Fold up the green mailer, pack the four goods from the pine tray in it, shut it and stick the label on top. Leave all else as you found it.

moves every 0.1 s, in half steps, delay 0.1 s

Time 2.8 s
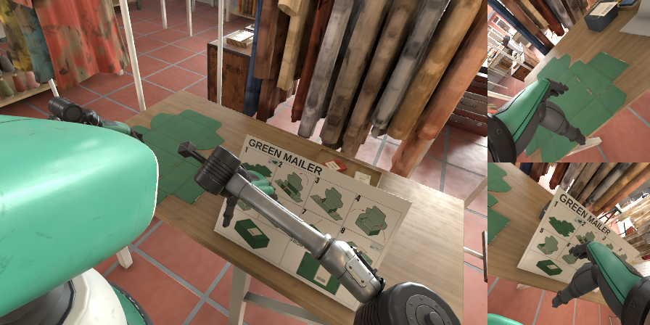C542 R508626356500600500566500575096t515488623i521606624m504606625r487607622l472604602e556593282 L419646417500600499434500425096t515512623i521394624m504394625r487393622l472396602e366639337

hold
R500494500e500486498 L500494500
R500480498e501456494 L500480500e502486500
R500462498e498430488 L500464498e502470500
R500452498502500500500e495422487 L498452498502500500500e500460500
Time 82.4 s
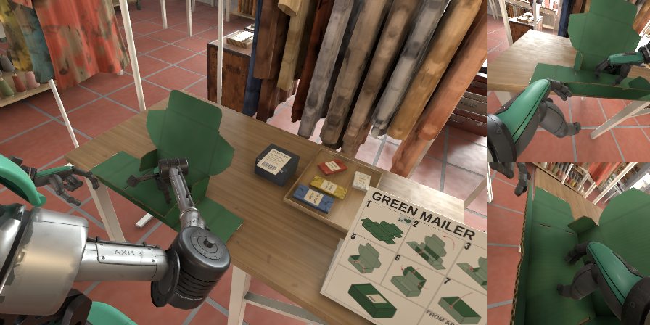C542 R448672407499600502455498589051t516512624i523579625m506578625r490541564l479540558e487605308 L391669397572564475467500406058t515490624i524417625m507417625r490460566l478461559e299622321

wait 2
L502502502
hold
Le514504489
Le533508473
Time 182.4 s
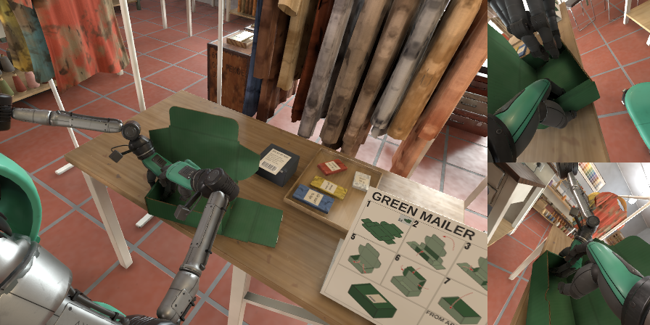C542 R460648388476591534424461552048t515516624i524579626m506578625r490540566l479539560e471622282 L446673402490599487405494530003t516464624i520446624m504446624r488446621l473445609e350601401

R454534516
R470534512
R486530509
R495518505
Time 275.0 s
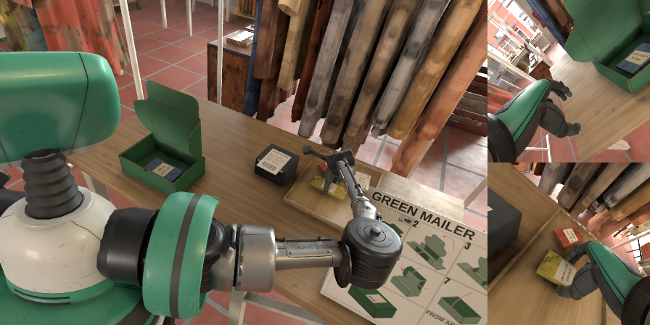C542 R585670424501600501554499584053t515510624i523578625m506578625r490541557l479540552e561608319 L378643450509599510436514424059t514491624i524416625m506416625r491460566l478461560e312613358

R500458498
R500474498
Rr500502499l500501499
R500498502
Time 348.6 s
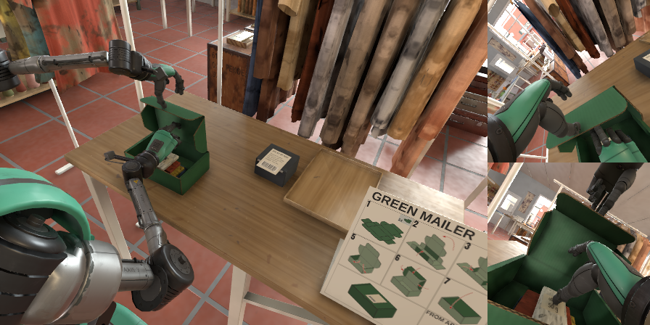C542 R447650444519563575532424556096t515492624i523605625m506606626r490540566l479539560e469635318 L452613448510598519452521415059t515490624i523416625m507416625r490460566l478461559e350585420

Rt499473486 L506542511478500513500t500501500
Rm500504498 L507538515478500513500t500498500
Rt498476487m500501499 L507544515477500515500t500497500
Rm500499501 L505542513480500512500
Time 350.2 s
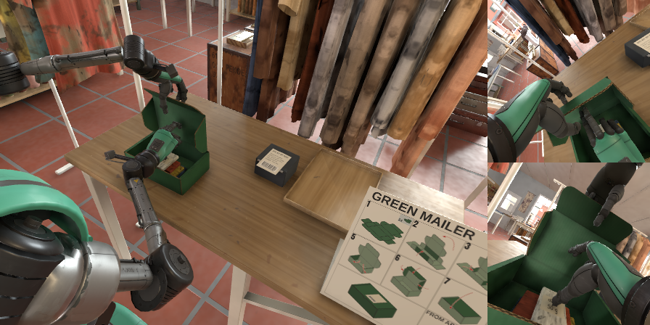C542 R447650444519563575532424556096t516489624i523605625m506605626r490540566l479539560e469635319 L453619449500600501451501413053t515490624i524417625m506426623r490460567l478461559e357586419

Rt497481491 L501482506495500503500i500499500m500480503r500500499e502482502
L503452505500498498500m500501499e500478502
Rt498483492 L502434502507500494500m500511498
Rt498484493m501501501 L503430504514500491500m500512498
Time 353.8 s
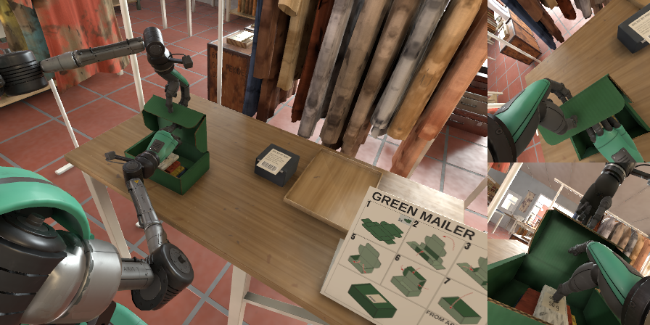C542 R447651445519564575532424556096t516495624i523605625m506608626r490540566l479539560e469635319 L454623451485596474453470417033t515475623i523428624m506427624r490460563l479461557e369583417

Rm500503499 Lt500509501i500497500m500497501r500500501
hold
Rm500503499 Li500501500m500501500
hold
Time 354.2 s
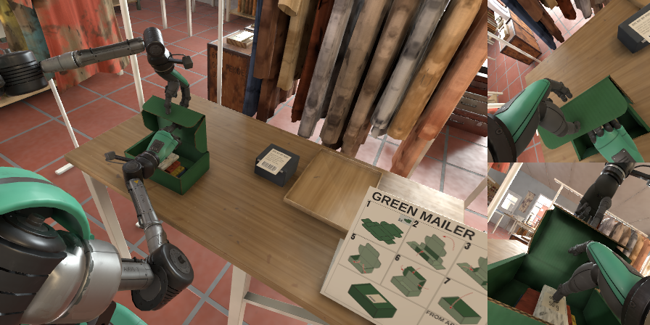C542 R447651444519563575532424556096t516495624i523605625m506607625r490540566l479539560e469635318 L454624451485596474453471417054t515488624i523420625m506420626r490460566l479461559e369583417

Lt501500500
Lt500498500i500502500m500503500
Rm501503500 L501508506507500494500t500491500i500505500m500505500
L503510504514500491500t500489500m500505500
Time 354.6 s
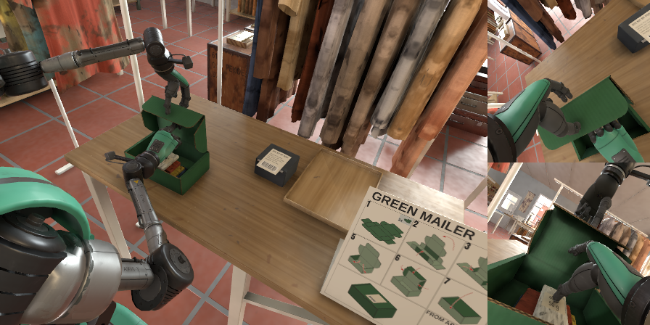C542 R447651444519563575532424556096t516495624i523605625m506607625r490540566l479539560e469635318 L454624451486596475453471417052t515489624i523422625m506422625r490460566l479461559e369583416

L501510504518500490500t500494500i500505500m500505500e465506509
L501510506520500490500t501498500i500501500m500502500
L501510506520500488500t501496499i500502500m500502499r500500498l500500499
Rm500502500 L503510504518500488500l500500498
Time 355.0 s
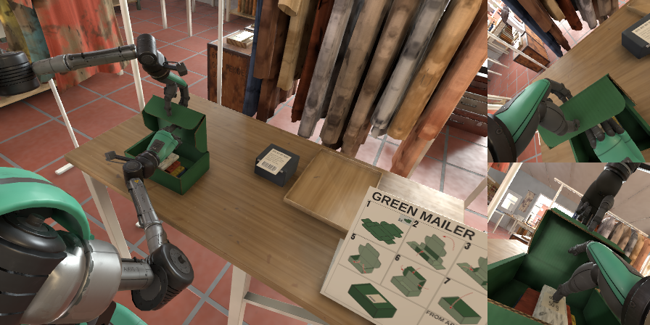C542 R447651444519564575532424557096t516495624i523605625m507608625r490540566l479539560e469635319 L454625452493599488451486414042t515484624i523427625m506427625r490460566l479461559e363585418

Rm500501500 Lr500500498
L503506505504500497500
L504498507t501503501i500494501m500494501
L504490509t501512501i500485501m500485501r500500501l500500501
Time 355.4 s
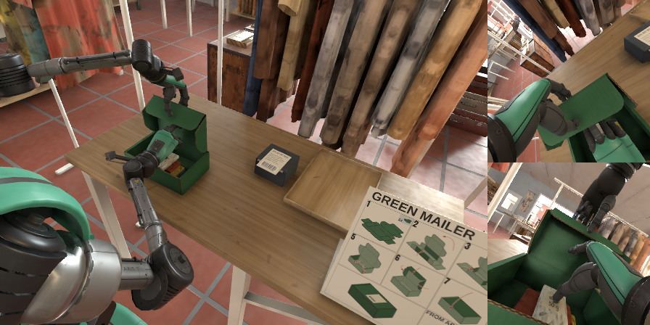C542 R447651445519564574532424557096t516495624i523605625m506608625r490540566l479539560e469635319 L454625452497600494451494413038t515482624i523428625m506428625r490460564l478461557e359586419

Rt498489496m500499500 L504484509t500518501i500480500m500479501r500500502l500500502
L502482508t500516500i500485499m500484500
L502482508500498500500t500513499
R507524505t499498498i500497500m500497500 L502482508t500508499
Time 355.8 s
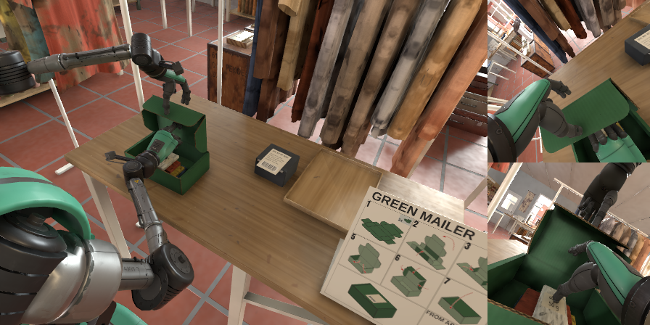C542 R447651445519564575532424556096t516495624i523605625m507606625r490540566l479539560e469635319 L454621452497600495451494413077t515499625i523407626m506407626r490460566l478461559e360585419

R507514503498502500500t499501500i500495501m500494501 L504482507498500500500t500506499
R504502499494502501500t499501500m500494500 L504482507
R502492498494500501500m500495500 L503490505t501500500
R496482493496498503500t499500499m500495500 L503498504498500502500t500498500
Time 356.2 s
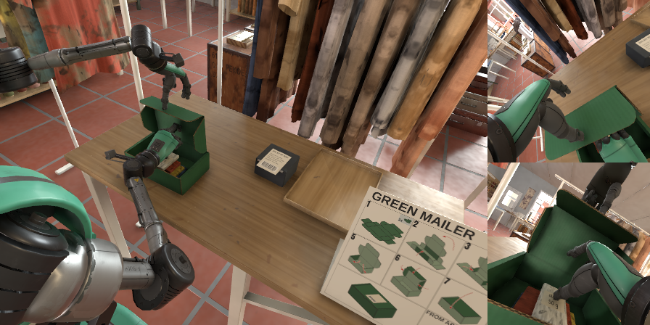C542 R447652444519566573533426558085t516498626i523596627m507601625r490540566l479539560e470635318 L454617453497600493451493413085t515506624i523406625m506406625r490460566l478461559e361583419

R488480480t499504500i501504498m500495500 L503500504t500496500
R481484467i501508498m500495500 Lt500496500
R477486458t500504500m500495500 L500500502498500500500t500496501
R474484454t500503500i500507498m500495500e507506474 L501502504
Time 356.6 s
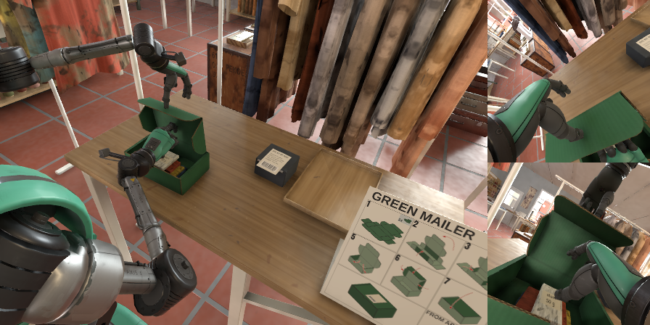C542 R445648439518567572534427560081t515501625i524599626m507594625r490540566l479539560e471636316 L455617454496600492451491413082t515503624i523406625m506406625r490460566l478461559e362582419

R475478448498498498500t500503500m500495500e516502470 L501504504498500500500t500498501
R484474440494492499500t500503500m500495500 L501504504t500498500
R514480440489482496500t500503500m500495500
R544488444482470493500t500503500m500495500
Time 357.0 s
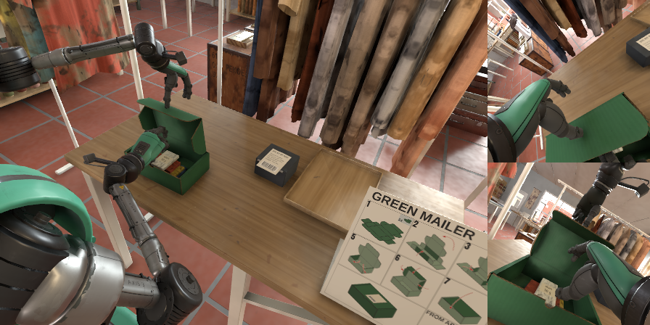C542 R441643429516569571532428562077t515504625i524604625m507588625r490540566l479539560e474636308 L455617455495599491451490413080t515501625i523406625m506406625r490460566l478461559e363582418

R561494449480462494500t500503500m500495500e606430437
R567496449478460494500t500503500m500495500e606410439 L502500500
R569496447478460492500t500503500m500495500e596396439
R563494450480462494500t500503500m500495500e577392447
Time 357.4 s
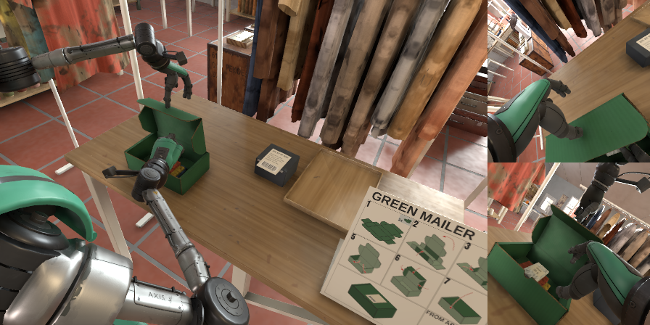C542 R453642415502578562506438578070t515508625i523604625m507581625r490540566l479539560e495623295 L455617455495599491451490413079t515500624i523406625m506406625r490460566l478461559e363582418

R541494469487476497500t500503500m500495500 Lt500501500
Rt500503500m500495500
Rt500503500m500495500
Rt500503500m500495500
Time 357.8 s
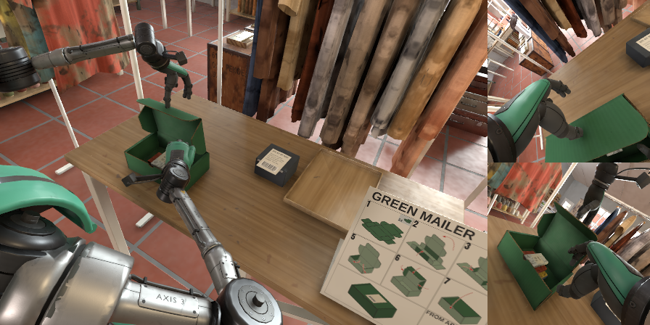C542 R460642410496583556493444582063t515511625i523604625m506574625r490540566l479539560e505608288 L455617455495599491451490413080t515501624i523406625m506406625r490460566l478461559e363582418

Rt500503500m500495500
Rt500503500m500495500
Rt500503500m500495500 L500500498
Rt500503500m500495500
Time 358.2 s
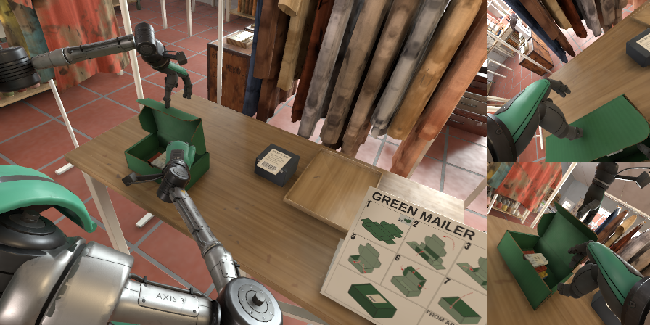C542 R460642410496583556493444583056t515515625i523604625m506568625r490540566l479539560e505608288 L455617455495599491451490413080t515501624i523406625m506406625r490460566l478461559e363582418

R500500500t500503500m500495500 L498500498
Rt500503500m500495500
Rt500503500m500495500
Rt500503500m500495500
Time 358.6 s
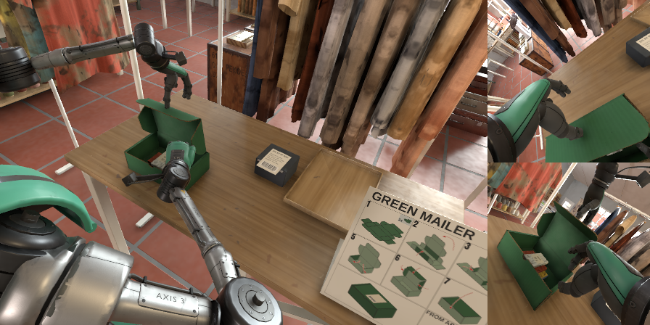C542 R460642410496583556493444583050t515518625i523604625m506562625r490540566l479539560e505608288 L455617455495599491451490413080t515501624i523406625m506406625r490460566l478461559e363582418

Rt500503500m500495500
Rt500504500m500497500
Rt500504500
Rt500504500
Rt500504500
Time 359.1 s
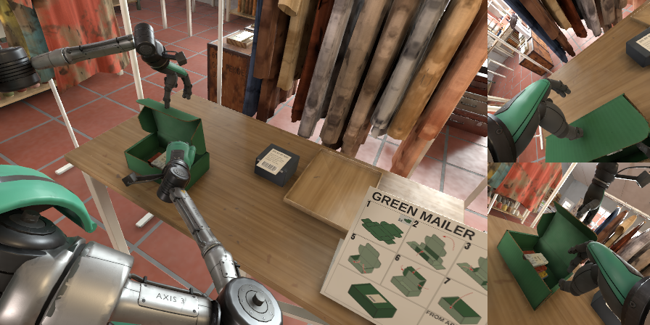C542 R460642410496583556493444583042t515523625i523604625m506556625r490540566l479539560e505608288 L455617455495599491451490413080t515501624i523406625m506406625r490460566l478461559e363582418

Rt500504500
Rt500504500
Rt500504500
Rt500504500
Rt500504500
Rt500504500
Rt500504500
Rt500504500
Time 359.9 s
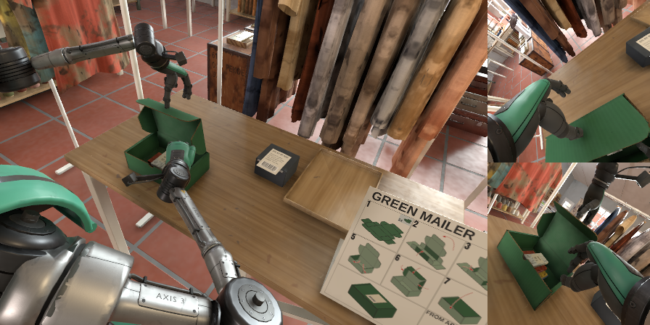C542 R460642410496583556493444583032t515533625i523604625m506556625r490540566l479539560e505608288 L455617455495599491451490413080t515501624i523406625m506406625r490460566l478461559e363582418

Rt500501499i500499500m500499499
Rt501510497i500494502m499495498r500501499l500500499
Rt499502500i500497500m499500500r500500501l500500501
Ri500496500m500502501r500500501l500500501
Rt499497501i500499499
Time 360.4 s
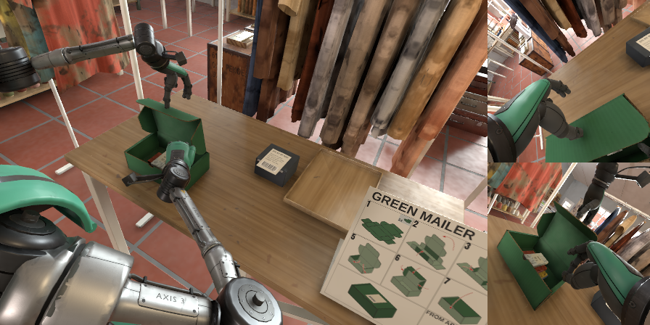C542 R460642410496583556493444583022t515539624i523598627m506555625r490540566l479539560e505608288 L455617455495599491451490413080t515501624i523406625m506406625r490460566l478461559e363582418

Ri501502498
Ri501504498l500500499
Ri501505498
Ri500505498
Rt501508497i500504499m500495498r500500499
Rt503520492i499496501m499489495r500500497l500500497
Rt504530485i499489502m499485492l501500497
Rt503522487r500500497l501501497
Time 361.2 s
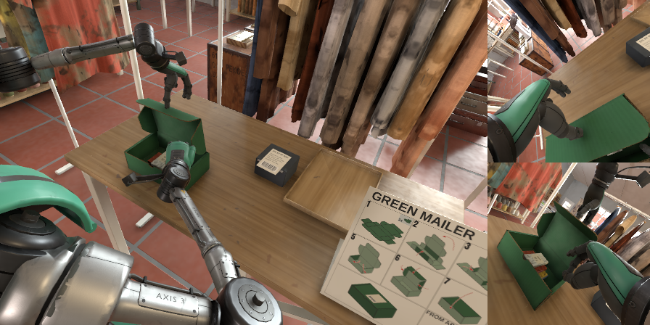C542 R460642410496583556493444583013t516545621i523595628m506552624r490540565l478539559e505608288 L455617455495599491451490413080t515501624i523406625m506406625r490460566l478461559e363582418

Rt497484506i501510497m501508503r500500502l500500502
Ri501513497l500500503
hold
Ri500506498
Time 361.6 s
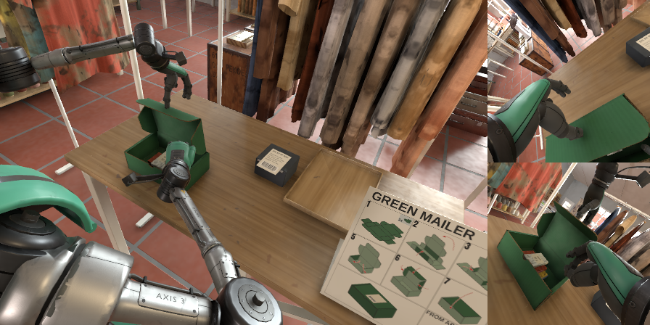C542 R460642410496583556493444583002t519553618i523591628m506549622r490540564l479539558e505608288 L455617455495599491451490413080t515501624i523406625m506406625r490460566l478461559e363582418

Ri500505498
hold
Rt500505498m499498499
Rt502518493i500498500m499492496r500501498l500500498
Rt504528486i500491501m499486493r500500497
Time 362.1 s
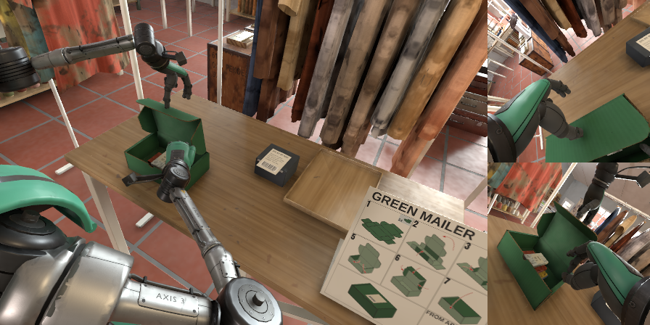C542 R460642410496583556493444583022t515539623i523595627m506556625r490540566l479539559e505608288 L455617455495599491451490413080t515501624i523406625m506406625r490460566l478461559e363582418

Rt503525487i500490502m499488494l501500497
Rt501512493i500497500m499492496r500500497
Rt498496503i500506499m500500501r500500497l501501498
Rt496473512i501519496m501512506r500500502l500500502
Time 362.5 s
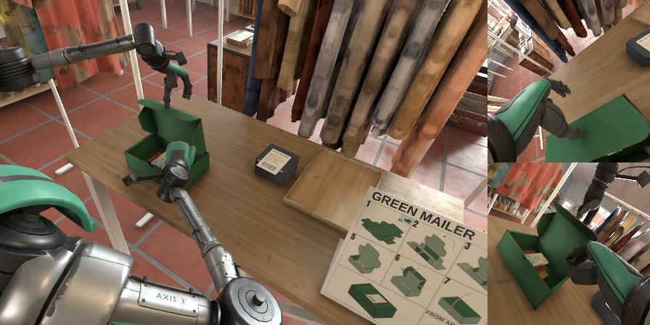C542 R460642410496583556493444583000t519564612i523584629m505544619r490540563l479539556e505608288 L455617455495599491451490413080t515501624i523406625m506406625r490460566l478461559e363582418

Ri501511497m501512506r500500505l500499504
hold
Rt498492503i500498499
Rt499498501i500497499
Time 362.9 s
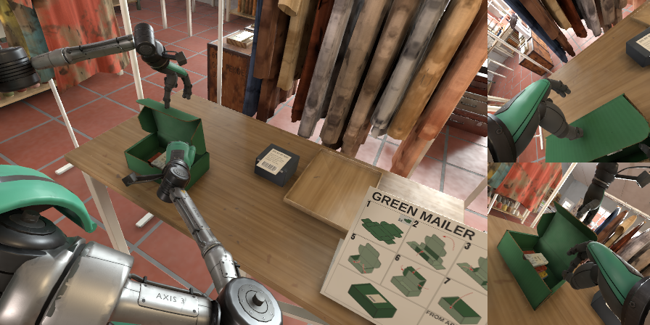C542 R460642410496583556493444583019t517541623i524597626m506555625r491540565l479539559e505608288 L455617455495599491451490413080t515501624i523406625m506406625r490460566l478461559e363582418

Ri500496499
Ri500495500
Ri500494500
Ri500493500
Ri500494500
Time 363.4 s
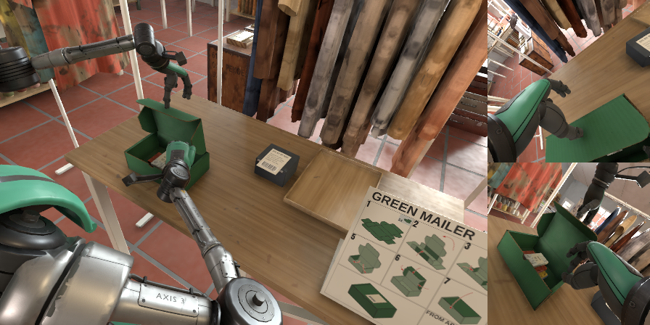C542 R460642410496583556493444583021t515537624i524590625m506556625r491540566l479539560e505608288 L455617455495599491451490413080t515501624i523406625m506406625r490460566l478461559e363582418

Ri500494500
Ri500494500
Ri500495500
Ri500495500
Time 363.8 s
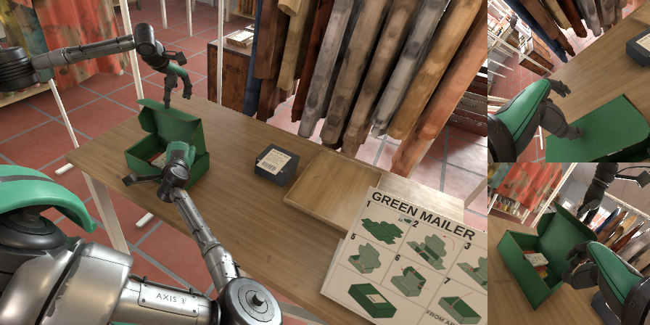C542 R460642410496583556493444583016t515537624i524581625m506556625r491540566l479539560e505608288 L455617455495599491451490413080t515501624i523406625m506406625r490460566l478461559e363582418

Ri500495500
Ri500495500
Ri500496500
Ri500496500
Ri500496500
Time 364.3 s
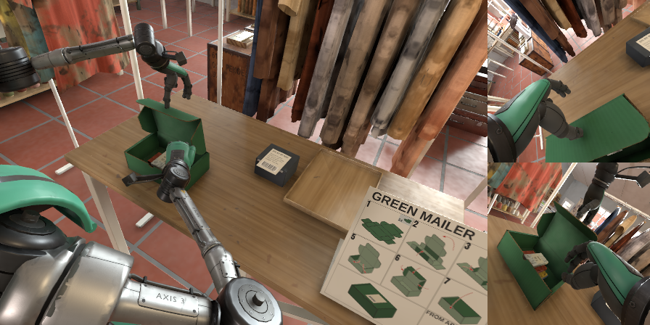C542 R460642410496583556493444583012t515538624i524574625m506556625r491540566l479539560e505608288 L455617455495599491451490413080t515501624i523406625m506406625r490460566l478461559e363582418

Ri500496500
Ri500496500
Ri500496500
Ri500496500
Ri500496500
Ri500496500
Ri500496500
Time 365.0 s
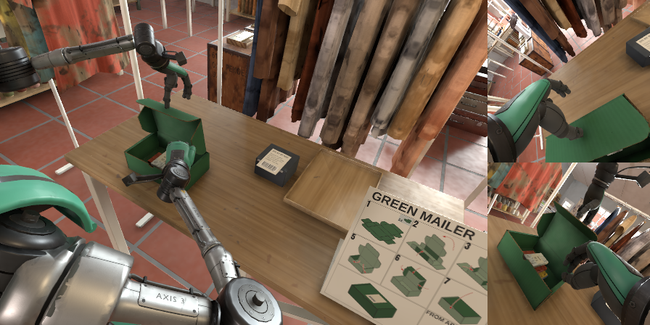C542 R460642410496583556493444583008t515538624i524565625m506556625r491540566l479539560e505608288 L455617455495599491451490413080t515501624i523406625m506406625r490460566l478461559e363582418

R509502502496496499500i500496500 L497502495498500502500t500499500i500501500m500501500
R529504510485488497500i500496500 L490508480495500503500
R546502517477482497500i500496500 L483514467493500506500
R551502518474480495500 L479516466493500506500
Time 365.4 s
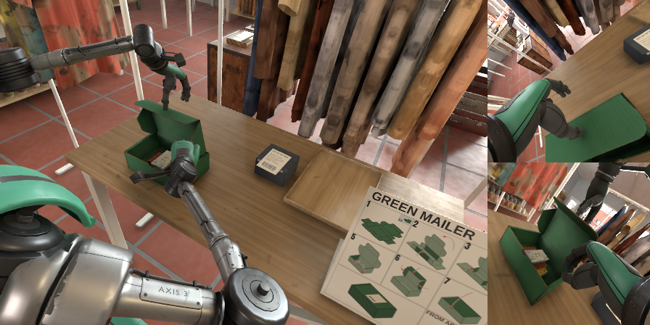C542 R462643411495586551489448585006t515538624i524561625m506556625r491540566l479539560e507604290 L454618452494599489451488414078t515500624i523407625m506406625r490460566l478461559e362583419

R551502518474480495500t501510497i499497499m500495498r499500499l500501499 L479516468t500495500i500505500m500504500
R549500519475482497500t500499500i500498500m500500501r499500500l500501500 L482512473t500490500i500510500m500510500e478502504
R547498521477484497500m500501500 L485510477t500496500i500502500m500502499
R545498532476484493500e495460556 L487510476502500500500t500484500i500507500m500507499r500500498l501500499
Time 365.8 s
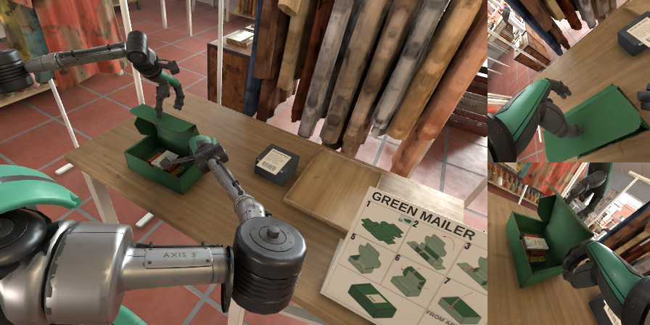C542 R474644415492595531473468591000t515541623i523557625m506555625r490540566l479540559e512586299 L449621445492599486452484414065t516493624i523414625m506413625r490460566l478461559e358585419

R542500544472484492500t500498501m500501500l500499500 L487512474505500497500t501471496i499514499m500513498r500500497l501500497
R534502556470486492500 L485512475507500496500t502462492i499520498m500519497
R530502567471488490500 L485512477505500497500t503470491i499518497m500518496r500500497l501500497
R529504572471488488500 L487512478505500497500t499517503i501496501m500497502r500500502l500500502
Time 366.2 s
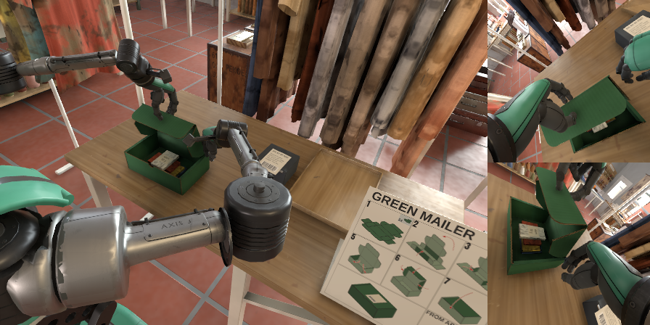C542 R483645425496599510461489591004t515537625i524556625m506556625r490540566l478539560e509581314 L446623439494599490451489413020t516463620i523428624m506428623r490460563l479461557e353586420

R529504570473490487500 L487514476505502497500t498531506i501491502m500490504r500500502l500500502
R518502547482494491500 L485520475507500496500t498535505i501489502m500490503
L484522471507500494500t499522500i501497500r500500502l500500502
L483522469509500494500
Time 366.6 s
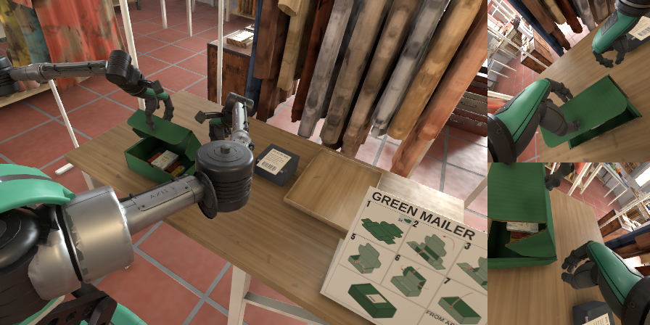C542 R488646436502600493455507589004t515537625i524556625m506556625r490540566l478539560e497582336 L443627435497600496451495413055t515491625i524421626m506421626r490460565l479461558e348588419

L486522470513500493500t500504499i500500499
L489522476515500493500t501486500i499504499m500504499r500500499l500500499
L490522480515500493500t501483500r500499498l500500498
L492516489511500494500t501484500
